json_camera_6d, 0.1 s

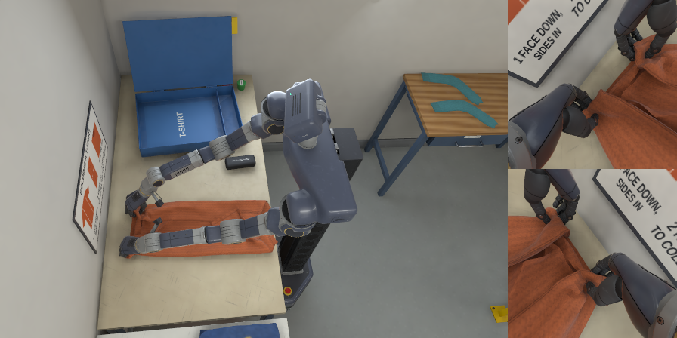R -512 195 1774, -7 52 85, -88 37 -30, 3, tips 17 45 119, 21 62 124, 4 64 123, -13 64 122, -28 65 109. L -505 341 1681, -12 53 84, 96 29 -5, 5, tips 17 -43 120, 20 -62 124, 4 -65 124, -12 -65 122, -28 -67 109. Base. Camera 2462, 10 -53 -84
{"right": {"position": [-0.512, 0.195, 1.774], "rotation": [0.475, 0.768, -0.430, -0.877, 0.374, -0.301], "gripper": 0.003, "thumb": [0.017, 0.045, 0.119], "index": [0.021, 0.062, 0.124], "middle": [0.004, 0.064, 0.123], "ring": [-0.013, 0.064, 0.122], "little": [-0.028, 0.065, 0.109]}, "left": {"position": [-0.505, 0.341, 1.681], "rotation": [0.270, -0.799, 0.537, 0.956, 0.290, -0.049], "gripper": 0.005, "thumb": [0.017, -0.043, 0.120], "index": [0.020, -0.062, 0.124], "middle": [0.004, -0.065, 0.124], "ring": [-0.012, -0.065, 0.122], "little": [-0.028, -0.067, 0.109]}, "base": [0.000, 0.000, 0.000]}

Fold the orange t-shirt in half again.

{"right": {"position": [-0.511, 0.196, 1.775], "rotation": [0.475, 0.768, -0.430, -0.877, 0.375, -0.299], "gripper": 0.000, "thumb": [0.018, 0.058, 0.113], "index": [0.020, 0.049, 0.120], "middle": [0.004, 0.060, 0.123], "ring": [-0.013, 0.061, 0.122], "little": [-0.028, 0.063, 0.109]}, "left": {"position": [-0.504, 0.342, 1.682], "rotation": [0.270, -0.799, 0.537, 0.956, 0.288, -0.052], "gripper": 0.000, "thumb": [0.018, -0.058, 0.114], "index": [0.020, -0.050, 0.120], "middle": [0.004, -0.059, 0.123], "ring": [-0.012, -0.061, 0.122], "little": [-0.028, -0.064, 0.109]}, "base": [0.000, 0.000, 0.000]}
